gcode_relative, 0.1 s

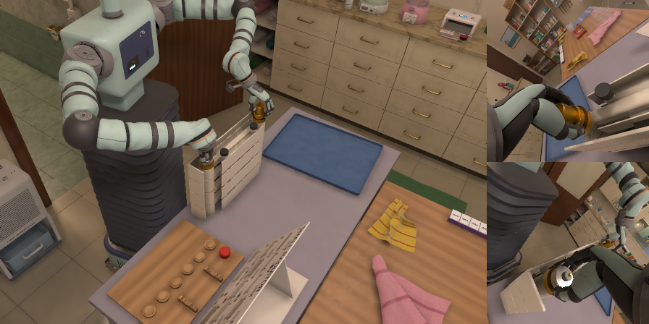R 416 -210 1103, 0 -1 -100, -14 99 -1, 35, tips 12 16 104, 20 64 105, 6 64 105. L 494 80 1102, 0 1 -100, -99 -10 0, 34, tips 14 -14 105, 20 -61 105, 5 -61 106. Base. Camera 821 -1034 1968, -23 68 -69, 93 36 4

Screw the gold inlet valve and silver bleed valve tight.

T1 G91 G1 X0.4 Y-0.5 Z-0.8 A-0.2 B0.0 C-11.4 S20.0
T1 M100 (thumb) 0.6 1.0 -0.4
T2 G91 G1 X-0.5 Y0.4 Z-0.7 A-0.1 B0.4 C-11.8 S19.2
